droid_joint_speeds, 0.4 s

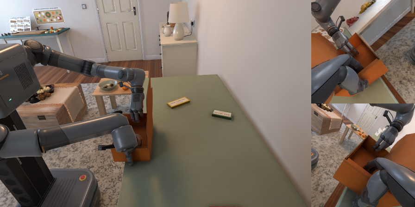R joints 59 47 -61 70 112 -64 -69, 624 -152 797, 0 4 -100, 0 100 4, 72, tips 17 2 123, 27 90 125, 6 90 124, -13 40 66. L joints 50 32 -41 79 79 -76 -49, 616 62 828, 3 7 -100, -2 100 7, 5, tips 17 -38 122, 25 -59 123, 6 -59 123, -14 -43 55. Torso joints 595. Base. Camera 792 -711 1406, -8 84 -53, 100 6 -6

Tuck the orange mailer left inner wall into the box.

[0.00, 0.00, 0.00, 0.00, 0.00, 0.00, 0.00, 0.26, 0.000, 0.000, 0.000, 0.000, 0.000, 0.000, 0.000, 0.000, 0.000, 0.000, 0.000, 0.000, 0.00, -0.01, -0.01, -0.01, -0.01, 0.01, 0.00, 1.00, -0.002, 0.007, 0.004, 0.000, -0.003, 0.001, 0.000, -0.003, 0.002, 0.000, 0.000, 0.000, -0.001, 0.000, 0.000, 0.000]
